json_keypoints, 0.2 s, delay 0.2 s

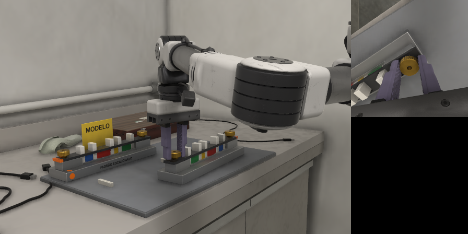R 591 222 78, 1 0 -100, 17 98 0, 27. Camera -52 834 317, 71 -68 -18, -69 -72 -2
{"arm": {"points": [590.1, 221.9, 198.0, 587.4, 199.0, 77.9, 595.4, 245.0, 78.1]}}

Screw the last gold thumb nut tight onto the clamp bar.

{"arm": {"points": [589.9, 222.3, 198.0, 601.0, 195.4, 78.0, 581.1, 250.7, 78.1]}}
